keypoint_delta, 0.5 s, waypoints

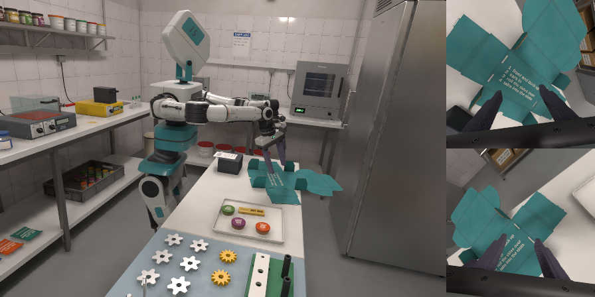R 278 453 1114, 36 93 4, -78 33 -53, 65. L 295 460 1273, 12 94 -33, 73 -31 -61, 86. Base. Camera 566, 2 33 95, 100 -7 0

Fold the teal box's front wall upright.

R441512501497513449443504535 L455524470496507503431447395
